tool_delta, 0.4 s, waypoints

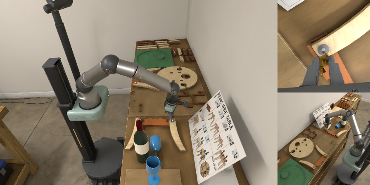R 142 848 813, 0 100 4, -48 4 -88, 16. Base. Camera 929, -5 62 78, 100 8 0

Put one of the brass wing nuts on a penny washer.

R505500504500500500484
